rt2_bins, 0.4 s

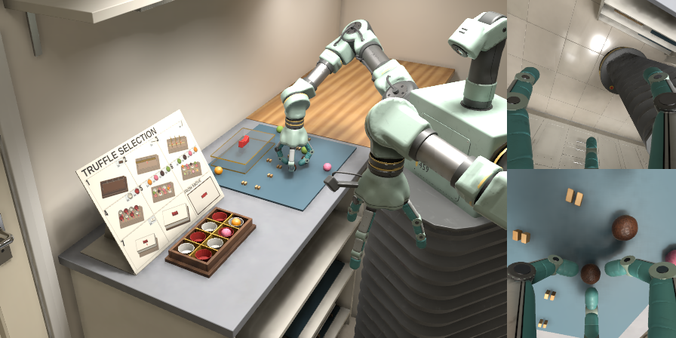R 193 -552 875, 0 0 -100, -46 89 0, 38, tips 0 -27 132, 23 14 133, -23 13 133. L 409 192 1158, 0 0 -100, 0 -100 0, 142, tips 0 82 147, 71 -41 147, -71 -41 147. Base. Camera 946 860 1786, -34 -79 -50, -92 40 0

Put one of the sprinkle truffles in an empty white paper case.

0 128 128 127 128 128 128 204 128 132 128 125 126 127 132 126 128 128 128 128 128 128 128 0 128 128 128 128 128 128 128 128 128 128 128 128
